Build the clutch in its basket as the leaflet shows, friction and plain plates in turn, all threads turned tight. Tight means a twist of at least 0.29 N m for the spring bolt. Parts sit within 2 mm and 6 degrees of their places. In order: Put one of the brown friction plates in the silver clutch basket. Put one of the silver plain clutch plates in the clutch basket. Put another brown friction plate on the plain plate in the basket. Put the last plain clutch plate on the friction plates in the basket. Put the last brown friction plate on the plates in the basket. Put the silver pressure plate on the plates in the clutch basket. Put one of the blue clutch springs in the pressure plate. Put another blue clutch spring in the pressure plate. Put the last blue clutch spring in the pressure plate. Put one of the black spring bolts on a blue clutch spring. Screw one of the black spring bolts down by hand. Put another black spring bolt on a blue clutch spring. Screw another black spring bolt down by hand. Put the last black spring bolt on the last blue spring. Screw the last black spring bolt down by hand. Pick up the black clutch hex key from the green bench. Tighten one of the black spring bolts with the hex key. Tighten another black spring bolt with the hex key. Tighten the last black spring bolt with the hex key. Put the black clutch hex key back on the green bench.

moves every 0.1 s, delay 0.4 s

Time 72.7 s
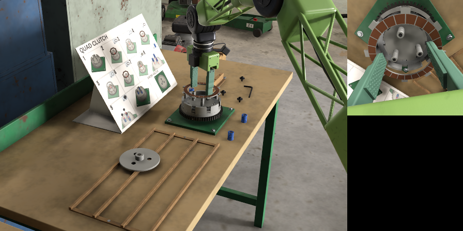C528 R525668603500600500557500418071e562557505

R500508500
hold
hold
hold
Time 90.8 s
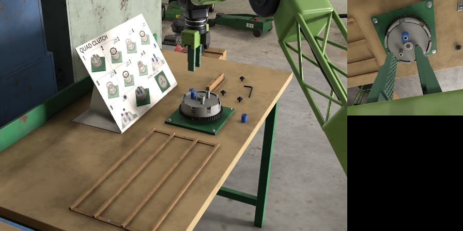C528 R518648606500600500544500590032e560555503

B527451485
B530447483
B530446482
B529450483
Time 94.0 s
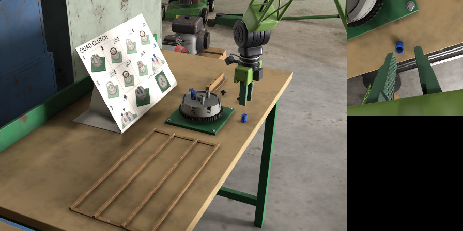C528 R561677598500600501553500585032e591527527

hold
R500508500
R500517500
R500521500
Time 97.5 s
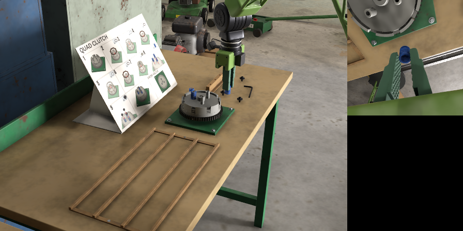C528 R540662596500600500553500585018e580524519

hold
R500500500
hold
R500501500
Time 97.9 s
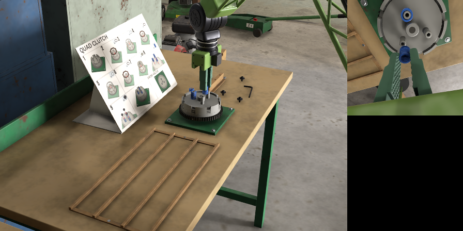C528 R526662596500600500553500585018e574527519

R500506501
R500512501
R500514501
R500511500
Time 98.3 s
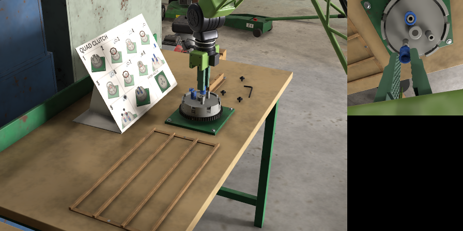C528 R526662596500600500553500585018e574527519

R500510500
R500511500
R500510500
R500508500
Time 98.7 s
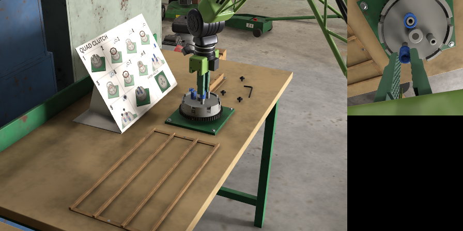C528 R526667596500600500553500585018e573529520

R500505500
hold
hold
hold
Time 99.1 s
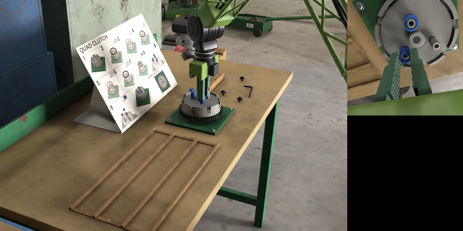C528 R526671596500600500553500585018e572532522

R500500500500500500510
hold
hold
hold
R500498500500500500504
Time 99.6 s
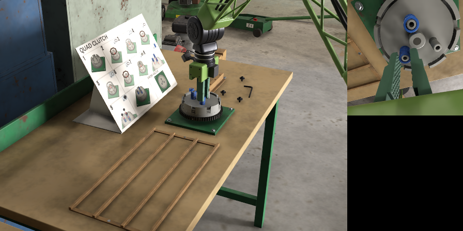C528 R526672596500600500553500585018e572532523

R500487500
R499476502
R497476516
R495484533
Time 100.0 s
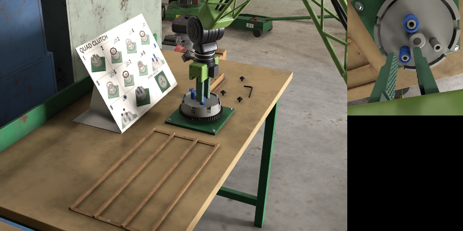C528 R526672596500600500553500585030e572532523

R493493546
R492498550
R491503551
R492506551
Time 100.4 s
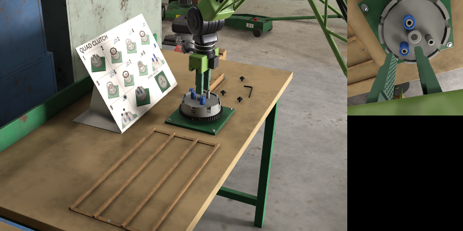C528 R525663601500600500553500585032e573531523

R493513549
R493522546
R493527539
R494528533
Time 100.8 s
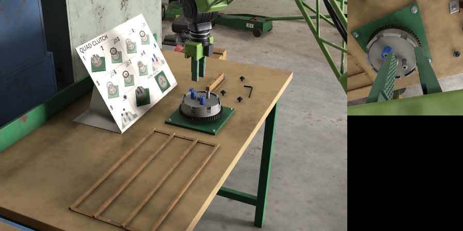C528 R522662619500600499553500585032e572541533

R496524525
R497518517
R499509508
R499503503
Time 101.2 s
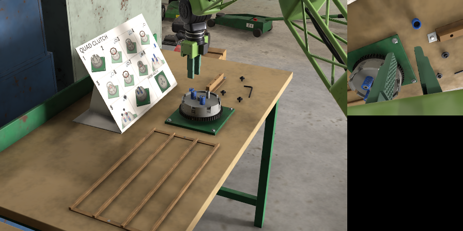C528 R519671640500600499553501585032e568562549

hold
R500500500
R500501500
R500508500
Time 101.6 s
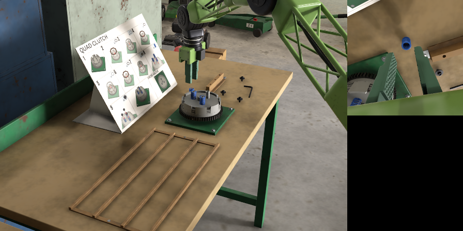C528 R518678646500600500553500585032e567568552

R500517500
R500521500
R500519500
R500514500
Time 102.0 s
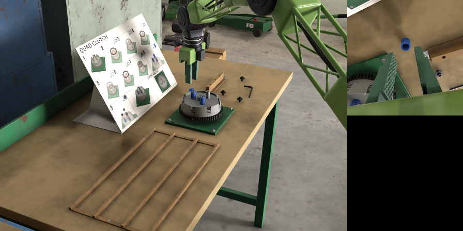C528 R518679647500600500553500585032e567569553

R500509500
R500504500
R500502500
hold
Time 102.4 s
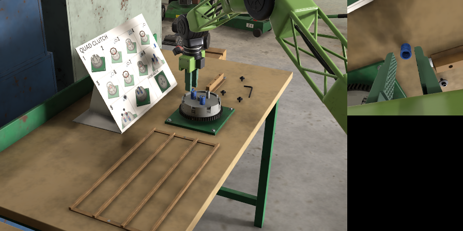C528 R518687647500600500553500585032e566572554

R500500500500500500480
hold
hold
hold
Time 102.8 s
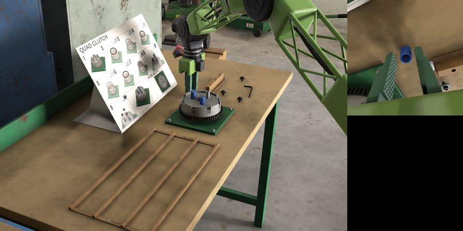C528 R518688647500600500553500585032e566573555

hold
hold
R500500500500500500494
hold
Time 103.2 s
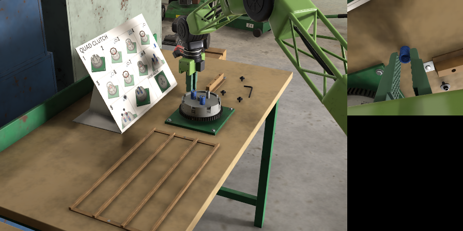C528 R518688647500600500553500585018e566573555

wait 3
R500486500
R501471499
R504460489
R507460478
R510461467
R513466460
R516476455
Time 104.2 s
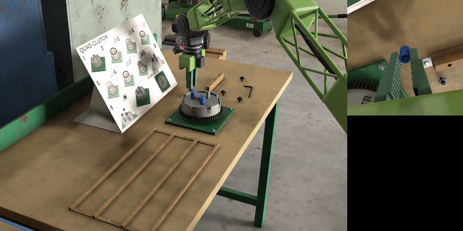C528 R518682646500600500553500585018e567570553

R517485452
R516493453
R514497456
R511500465
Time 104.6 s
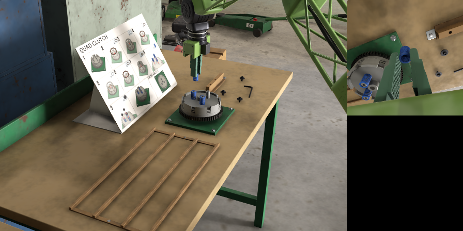C528 R523665631500600501553500585018e572546538

R508500475
R504501488
R501500496
hold
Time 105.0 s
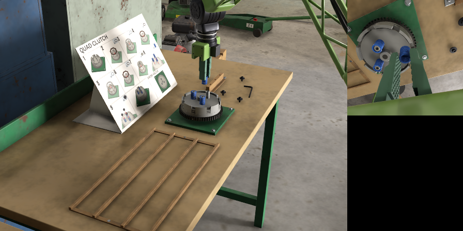C528 R529662614500600501553500585018e576535529

R500500500
R500500500
R500506501
R500511501
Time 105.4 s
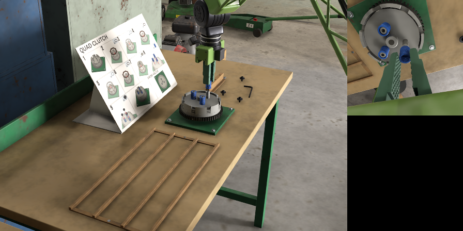C528 R531662607500600500553500585018e577531525

R500513500
R500511500
R500510500
R500511500
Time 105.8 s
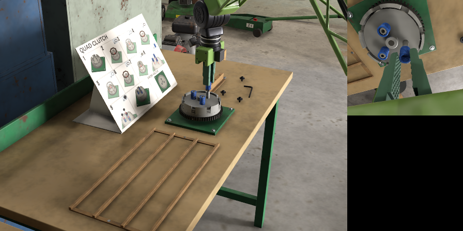C528 R531664607500600500553500585018e576532526

R500509500
R500508500
R500505500
R500502500
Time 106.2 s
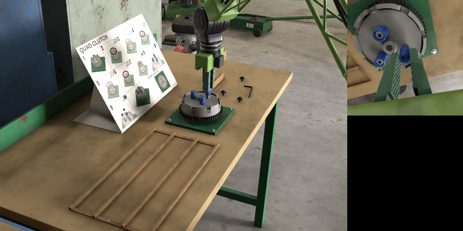C528 R531669607500600500553500585018e575534528

hold
hold
R500500500500500500510
hold
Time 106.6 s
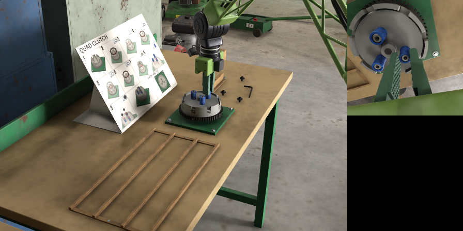C528 R531671607500600500553500585018e575535529

hold
hold
R500493500500499500503
R500480500500496500500
R508474506500487500500
